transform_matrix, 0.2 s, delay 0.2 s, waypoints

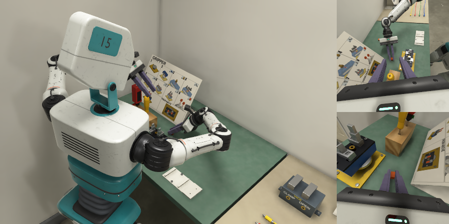R 551 -18 22, -7 71 -70, 100 9 0, 16. L 522 102 250, 6 -70 -71, -100 -8 0, 48. Base. Camera -569 -616 1068, 71 39 -59, 51 -86 4
right matrix: -0.060 0.996 -0.066 0.551 0.694 0.090 0.715 -0.018 0.718 -0.003 -0.696 0.022; gripper: 0.016
left matrix: 0.059 -0.997 0.057 0.522 -0.709 -0.082 -0.701 0.102 0.703 0.001 -0.711 0.250; gripper: 0.048
base: 0.000 0.000 0.000

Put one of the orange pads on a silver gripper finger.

right matrix: -0.059 0.996 -0.063 0.551 0.695 0.086 0.714 -0.018 0.716 -0.001 -0.698 0.042; gripper: 0.000
left matrix: 0.060 -0.997 0.057 0.521 -0.709 -0.082 -0.700 0.102 0.703 0.001 -0.712 0.251
